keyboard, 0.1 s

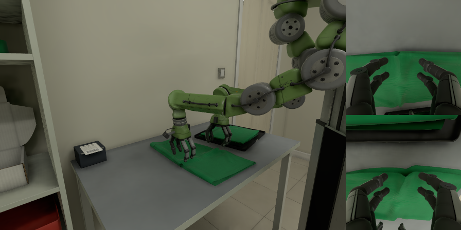R 226 374 897, -9 99 -10, 75 0 -66, 65, tips 19 -41 147, 18 41 147, -18 41 147, -18 -41 147. L 37 377 765, 8 99 8, -58 -2 82, 66, tips 18 41 147, 18 -41 147, -18 -41 147, -18 41 147. Base. Camera 1232, -1 24 97, 100 2 0

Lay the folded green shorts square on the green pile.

R> d1 f3 q1 L> a1 f2
